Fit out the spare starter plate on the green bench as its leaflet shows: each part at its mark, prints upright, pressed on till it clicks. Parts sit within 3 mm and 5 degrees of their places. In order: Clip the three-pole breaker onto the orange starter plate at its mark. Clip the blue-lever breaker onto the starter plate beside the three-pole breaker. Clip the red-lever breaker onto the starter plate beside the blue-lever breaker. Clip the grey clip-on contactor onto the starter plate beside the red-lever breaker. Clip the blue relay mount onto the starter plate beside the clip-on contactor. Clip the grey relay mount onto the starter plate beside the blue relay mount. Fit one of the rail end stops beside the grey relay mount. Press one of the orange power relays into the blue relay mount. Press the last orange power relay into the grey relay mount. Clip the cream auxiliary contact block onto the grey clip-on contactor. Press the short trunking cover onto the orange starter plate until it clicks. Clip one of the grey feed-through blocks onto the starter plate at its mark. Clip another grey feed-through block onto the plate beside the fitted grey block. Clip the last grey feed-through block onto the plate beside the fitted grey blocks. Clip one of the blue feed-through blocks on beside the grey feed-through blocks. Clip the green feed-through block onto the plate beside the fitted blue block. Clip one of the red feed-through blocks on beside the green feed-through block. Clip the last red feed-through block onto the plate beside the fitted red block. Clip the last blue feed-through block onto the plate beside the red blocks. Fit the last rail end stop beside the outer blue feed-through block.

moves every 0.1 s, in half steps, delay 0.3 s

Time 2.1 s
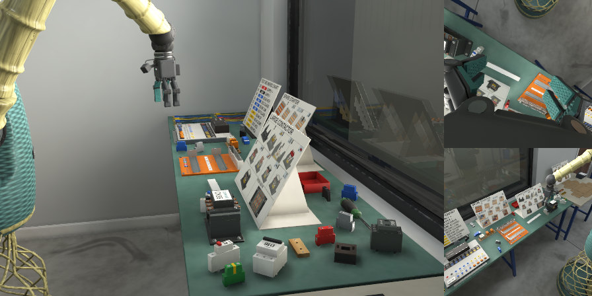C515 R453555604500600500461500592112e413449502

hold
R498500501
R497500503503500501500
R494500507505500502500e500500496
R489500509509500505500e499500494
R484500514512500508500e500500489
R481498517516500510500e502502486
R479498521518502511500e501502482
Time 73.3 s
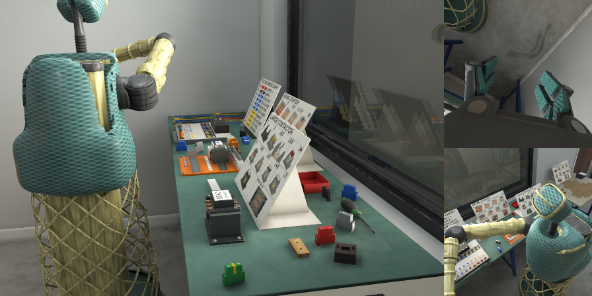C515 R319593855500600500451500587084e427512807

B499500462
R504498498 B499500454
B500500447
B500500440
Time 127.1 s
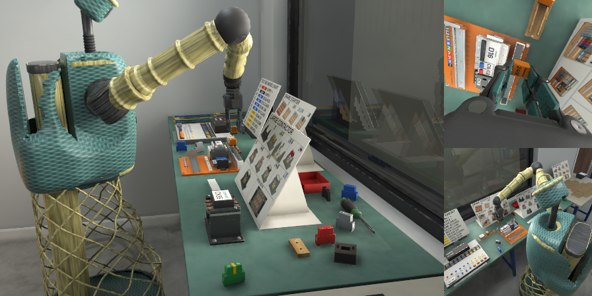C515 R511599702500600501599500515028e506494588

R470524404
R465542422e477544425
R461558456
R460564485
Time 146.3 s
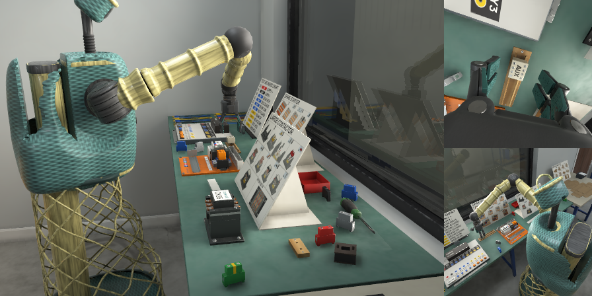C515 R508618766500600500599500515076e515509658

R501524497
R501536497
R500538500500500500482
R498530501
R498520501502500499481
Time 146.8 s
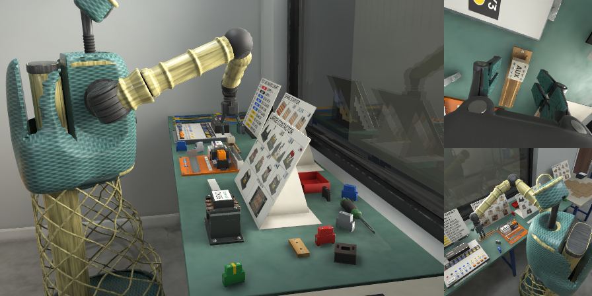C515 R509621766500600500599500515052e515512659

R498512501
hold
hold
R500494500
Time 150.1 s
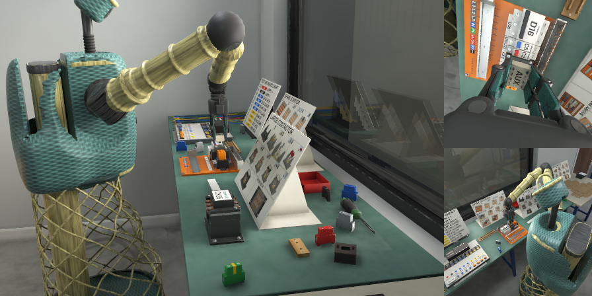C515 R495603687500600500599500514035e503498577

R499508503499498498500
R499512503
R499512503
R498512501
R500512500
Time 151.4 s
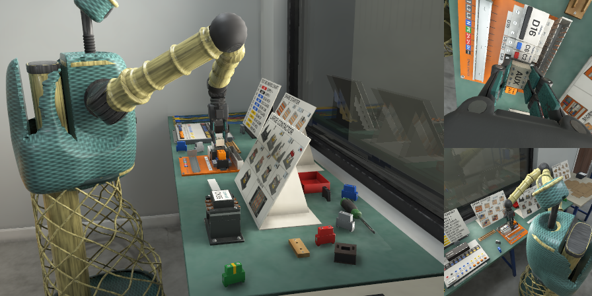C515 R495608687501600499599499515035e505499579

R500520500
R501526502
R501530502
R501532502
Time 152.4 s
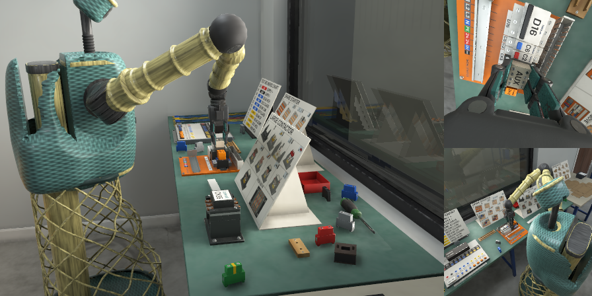C515 R495610687500600500599500515035e506500579

hold
hold
R500496500500500500514
hold
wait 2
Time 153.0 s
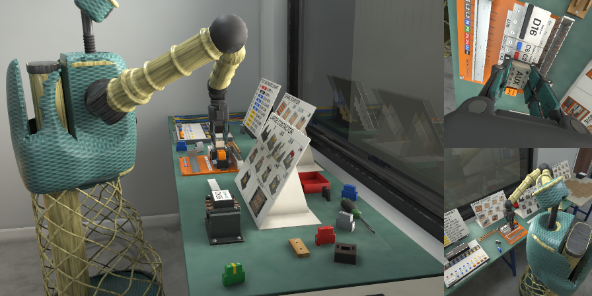C515 R495610687500600500599500515036e505500579

hold
hold
R498488501
R498476501
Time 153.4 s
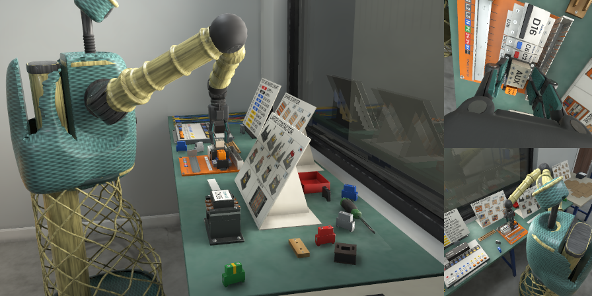C515 R495609687500600500599500515049e505500579

R499470498
R500472491
R502480471e485510456
R504492446500500500521
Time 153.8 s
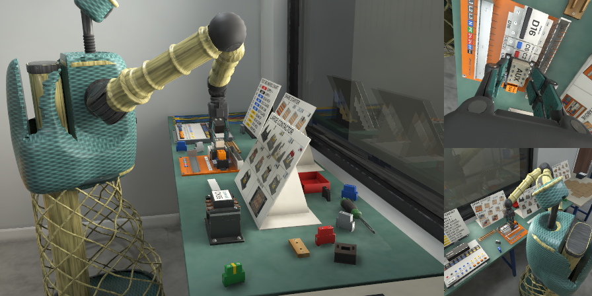C515 R495605687500600500599500515049e504498577

R505500419
R505504404
R507506398
R507508398
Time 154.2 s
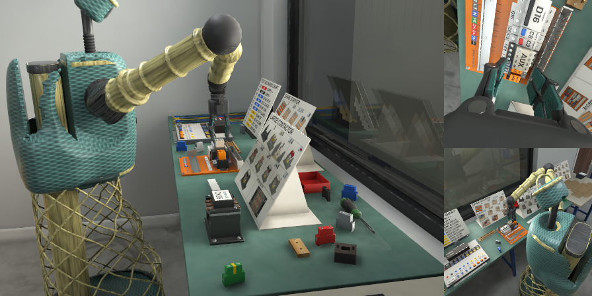C515 R496602675500600500599500515069e498502563

R508510397
R508510397497498499500
R510508401497496499500
R510508406
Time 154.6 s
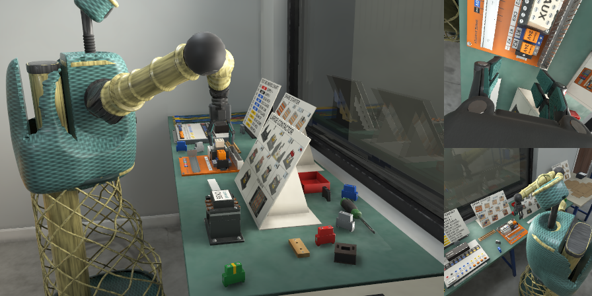C515 R497604653500600501599500515070e485517537

R510508410498496501500
R511506414
R510508414497498499500
R502512413497498499500e418628460
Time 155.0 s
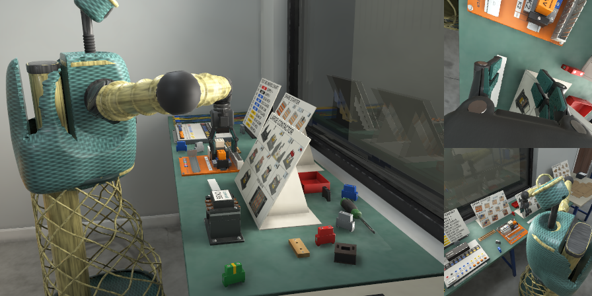C515 R500606630500600501598500518070e467543516

R495516412e410610466
R484524402e388614467
R473534402
R474540413
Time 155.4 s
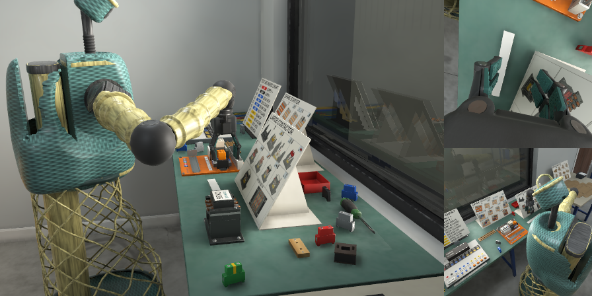C515 R500608614500600501598500519070e449571507

R478540427
R485532452
R493522479e468502493
R500512496e491476491
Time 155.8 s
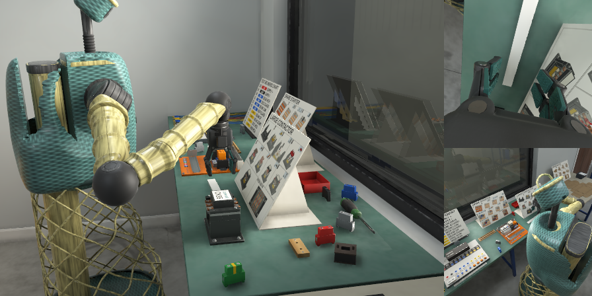C515 R495617595500600501598500519070e424593504

R501504502e501476493
Re503486497
hold
hold
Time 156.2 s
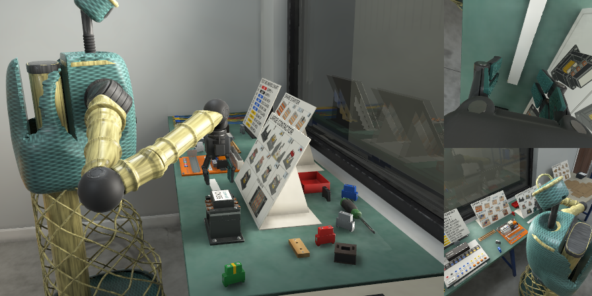C515 R494620592500600500598500519070e420592502

R499508503500500500477e497492497
R499520503e492482493
R498534501e493476494
R499542503e490484493
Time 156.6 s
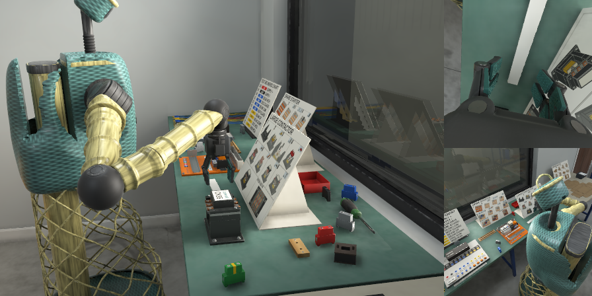C515 R494621593500600500598500519067e420591502

R499540503
R498532501500502500491
R498524501
R498516501500500500481
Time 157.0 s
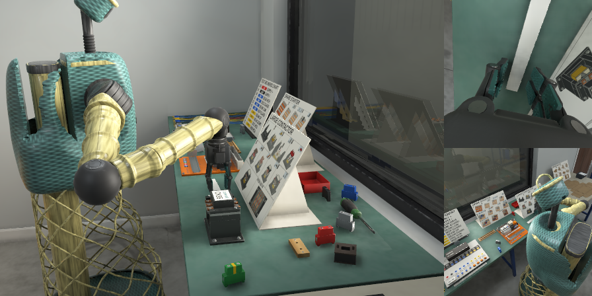C515 R494629593500600500598500519047e419587501

R501508502
R500504500
R500506500
hold
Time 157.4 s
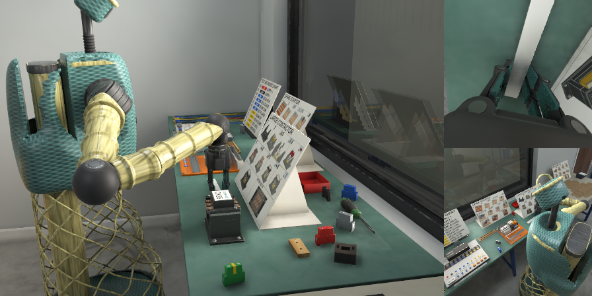C515 R494632593500600500598500518029e418587501

hold
R500492500
R501478502
R502464510
R506454519
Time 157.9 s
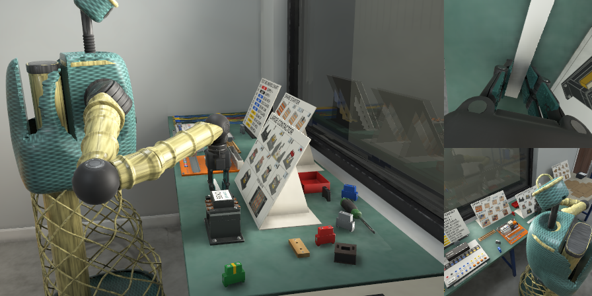C515 R494632593499600500598501518029e418587501

R519446542
R528438562500500500500
R535436577
R536436585
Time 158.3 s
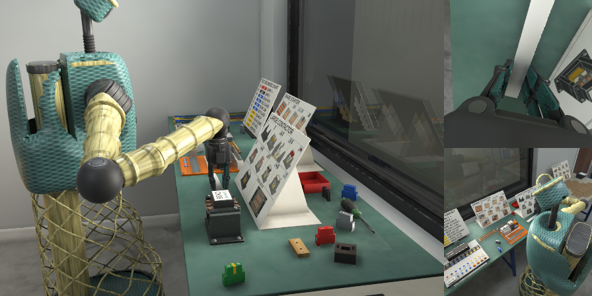C515 R495624596500600500598500518029e426583501

R538440588
R539444590502502499500
R538450595
R536458600502502499500
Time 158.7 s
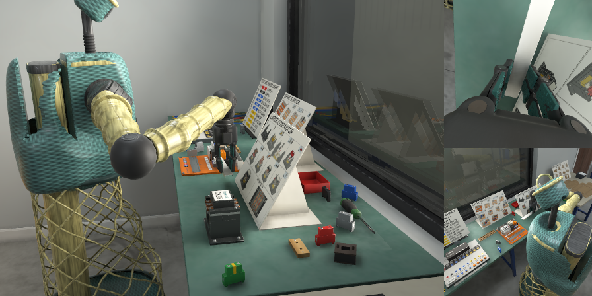C515 R503610612500600499598500518029e452563508

R532472604
R527488608503502501500
R518510608503504501500
R508530606
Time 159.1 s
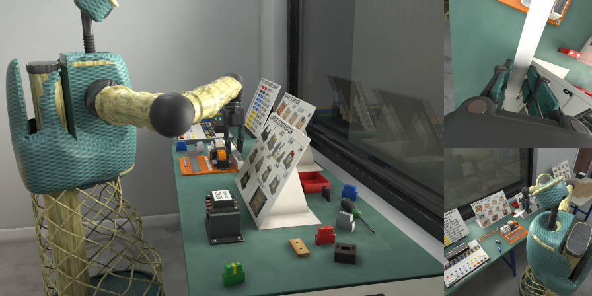C515 R512600636500600499599500517029e475540522

R501544605e579458598
R498548602502502499500e575472598
R496550594
R496546583
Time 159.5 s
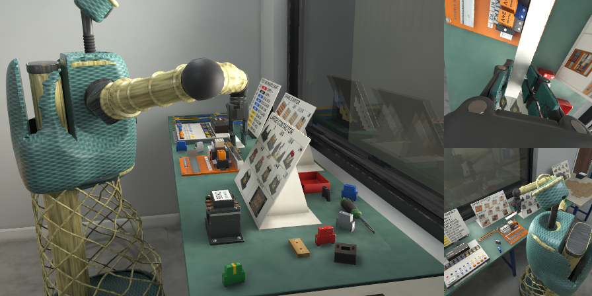C515 R514604656500600499599501515029e494525543

R498536558
R501526532
R500514511
hold
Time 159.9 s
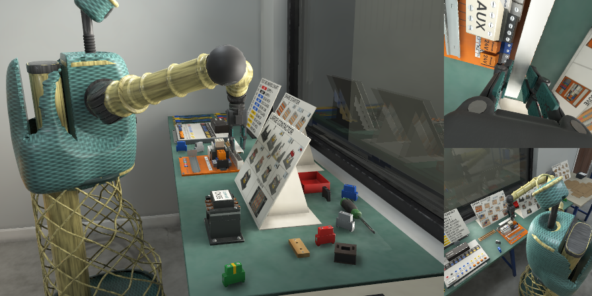C515 R514614675500600499599500514029e506521562

hold
hold
hold
hold
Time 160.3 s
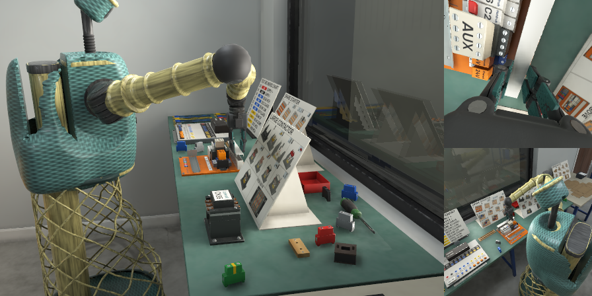C515 R514616678500600500599500514029e507522564

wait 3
R500504500
R500508500
R498514501
R498518501
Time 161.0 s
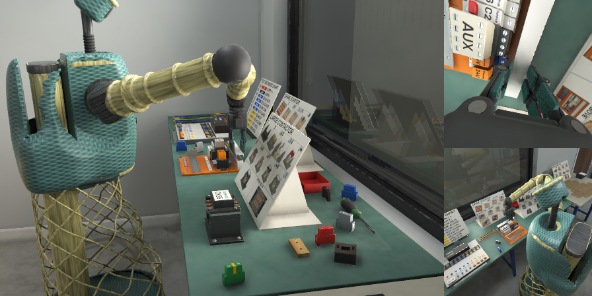C515 R514616678500600500599500514029e507522564

R498516501
R499512503
R499510503
R501510502
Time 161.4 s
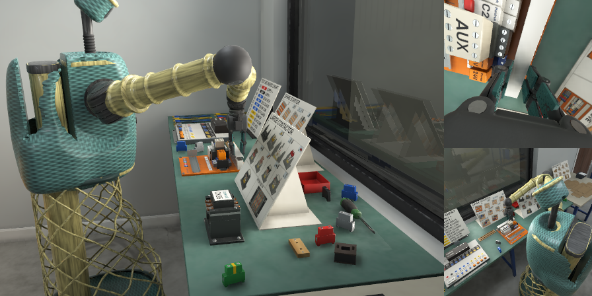C515 R514620678500600500599500514029e508523564

R500506500
hold
hold
hold
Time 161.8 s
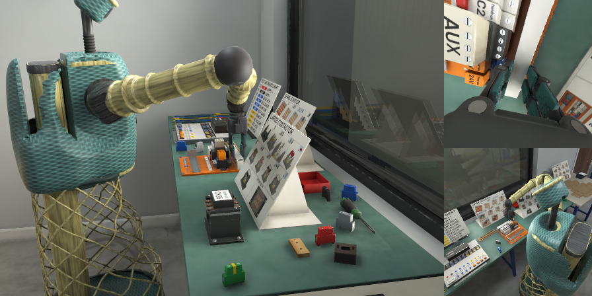C515 R514622678500600500599500514029e508524565

R498506501
R498512501
R498518501
R498524501
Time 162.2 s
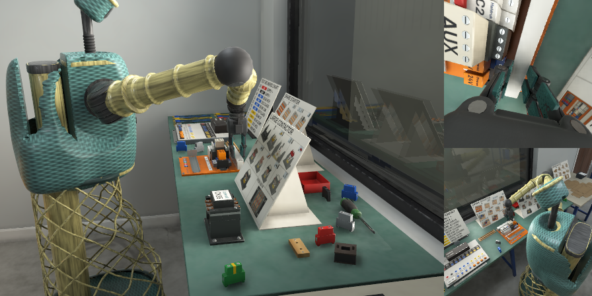C515 R514623678500600500599500514029e508524565

R499528503
R499534503
hold
hold
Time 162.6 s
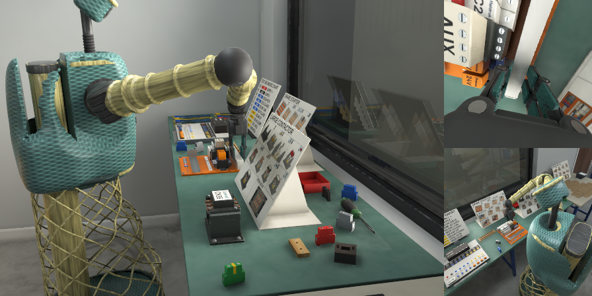C515 R514623678500600500599500514029e508524565

R498520501
R498508501
R498502501
R498496501
R500496500
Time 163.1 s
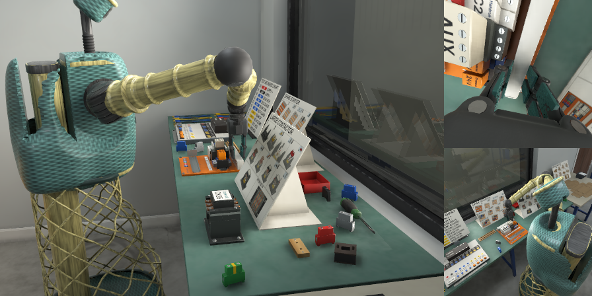C515 R514623678500600500599500514029e508524565

hold
hold
R500496500500500500514
hold
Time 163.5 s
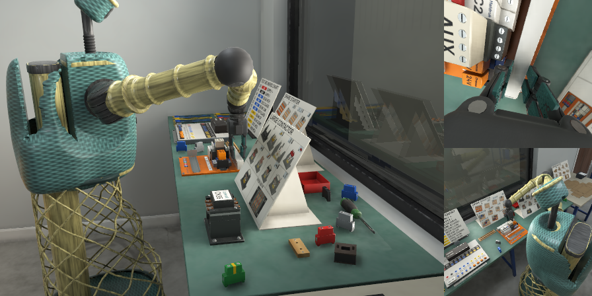C515 R514623678500600500599500514029e508524565

hold
hold
hold
R499500503
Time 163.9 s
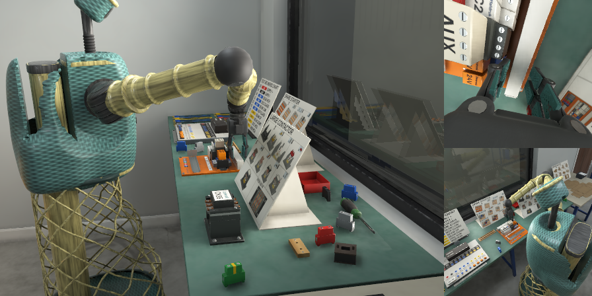C515 R514623677500600500599501514043e508523565

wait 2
R499488503
R499472503e495496494
R499452503
R499440503
R498440501
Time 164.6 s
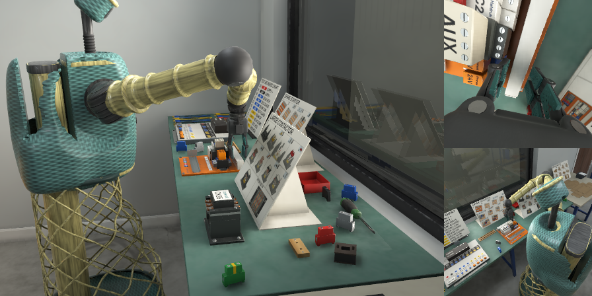C515 R514621677500600500599500514043e508523564

R499448503
R503464516
R506478537500500500535
R508488567500502500500
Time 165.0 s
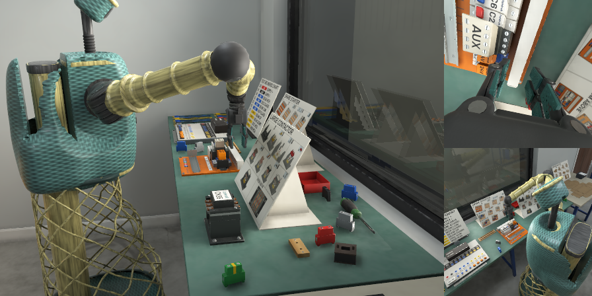C515 R514609678500600500599500514043e505518562

R512492589500506500500
R510496601500512500500e537480602
R510498605500520500500e535486607
R509500608500526500500e531486611
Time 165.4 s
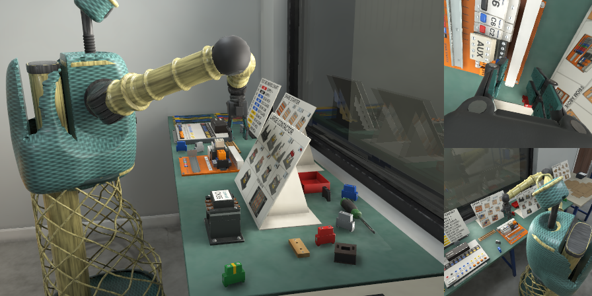C515 R515604688500600500599500513071e510513575

R509502608500530500500e524486612
R506504609501534497500e519488610
R503506608501536497500
R503506604502536499500
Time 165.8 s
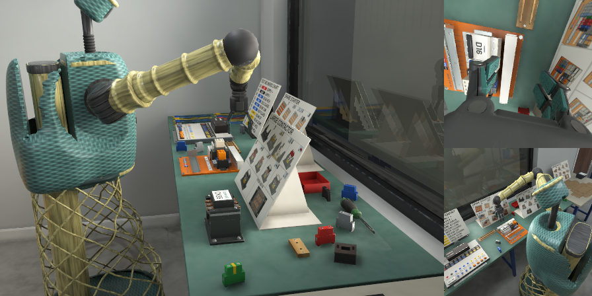C515 R518604711499600499600501497078e516510600

R502508602502536499500
R501508598502538499500
R500506597502538499500
R499506595502538499500
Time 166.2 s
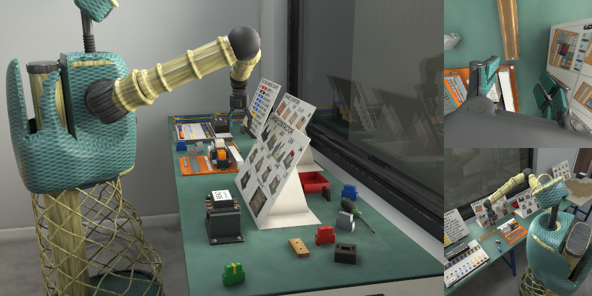C515 R519605733499600499596501471078e519508623

R496508594501536497500
R496508594501536497500
R497508596502538499500
R499508595500538500500
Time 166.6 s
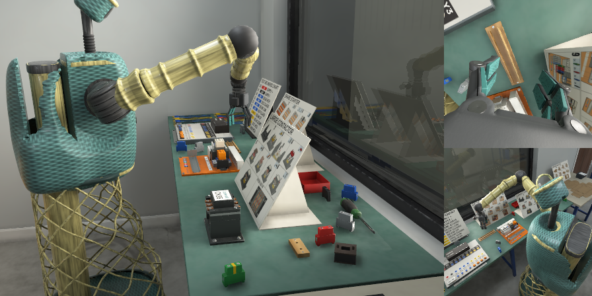C515 R519607754499600500584500446078e517508644

R500508597500536500500
R500508601501536497500
R502508602501538497500
R504510606502536499500
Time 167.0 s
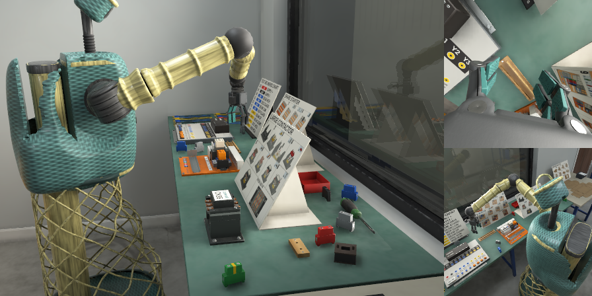C515 R518608775499600499566500425078e513511665

R507512607502534499500
R508512606501530497500
R508514606501526497500
R511516602501522497500
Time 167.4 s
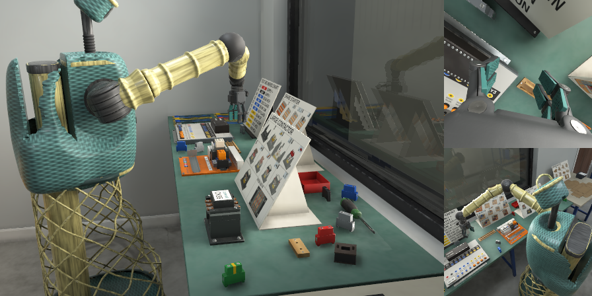C515 R519610798499600500544500410078e506517687

R513518591502516499500
R509518559502508499500
R505516526
R504508505
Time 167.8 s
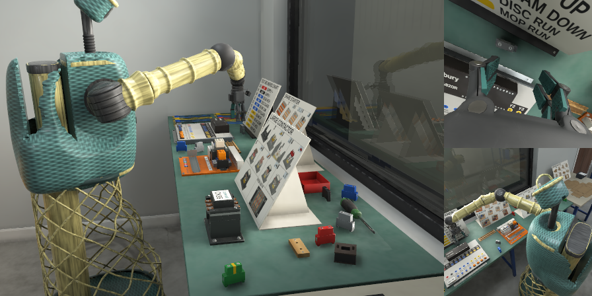C515 R520613820499600499526499404078e495530708

hold
hold
hold
R500500500
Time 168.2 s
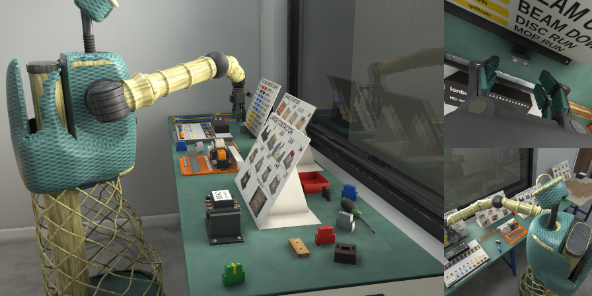C515 R521616826499600500524500403078e493533712

hold
R501502497500502500477
R502512499
R500524500
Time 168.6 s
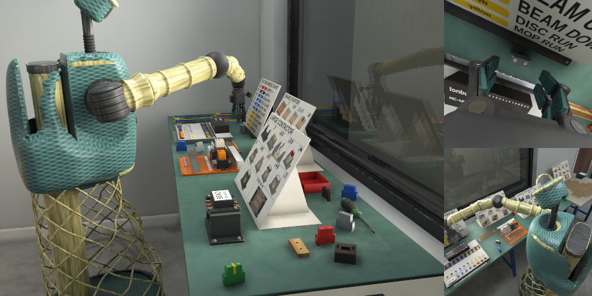C515 R521616826500600500524500403078e493533712

R499536503
R499538503499498498491
R499532503
R498522501500500500481
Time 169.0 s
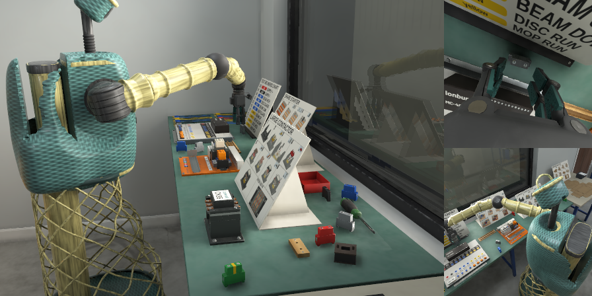C515 R522621826500600500523500403055e493536712

R500512500
R498506501
hold
hold
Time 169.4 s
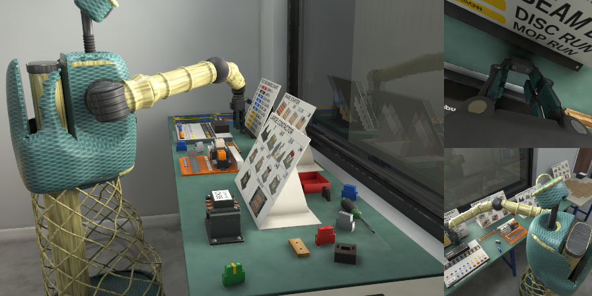C515 R522626826500600500524500403037e493539713

R500492500
R499478498
R496460491
R489448481500498500500
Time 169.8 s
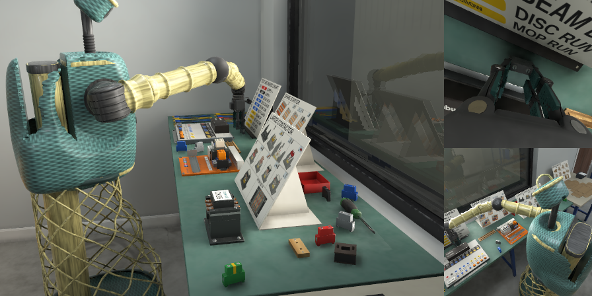C515 R521625826500600500524499403036e493539713

R480438461500490500500
R470432439500482500500
R459432424501472502500
R451438417499466503500
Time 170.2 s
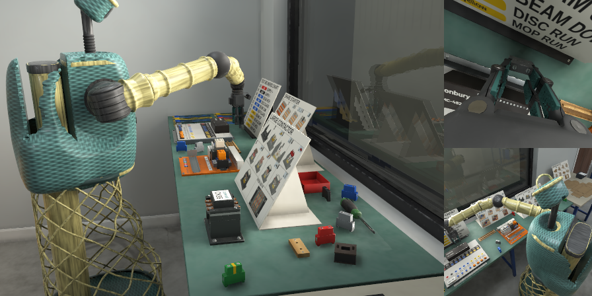C515 R519615822501600500527500404036e496529707

R446450415499460503500
R440460415498456501500
R433470414498454501500
R426482415496452502500e517462431
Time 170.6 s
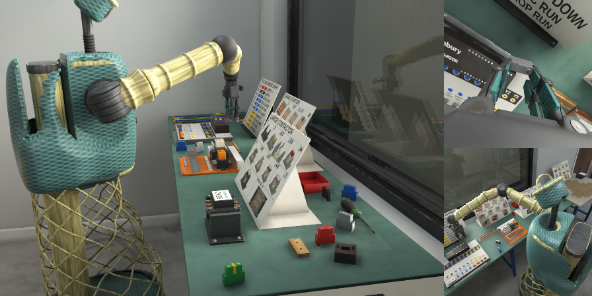C515 R509603805501600501549500413036e503513689

R423492418497450503500e515470436
R421500422499448503500e514478443
R416506422498448501500e514486450
R413506425498450501500
